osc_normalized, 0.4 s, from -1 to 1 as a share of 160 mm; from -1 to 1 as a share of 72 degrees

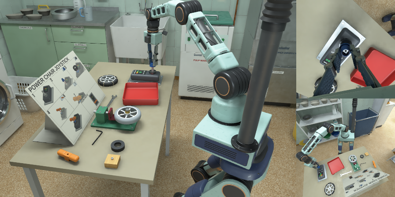R 600 -303 126, 1 2 -100, -98 21 -1, 26. Base. Camera -188 846 712, 50 -69 -52, -82 -58 -2

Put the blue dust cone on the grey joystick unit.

[-0.001, 0.000, -0.053, 0.000, 0.000, 0.000, 0.70, 0.000, 0.000, 0.000]
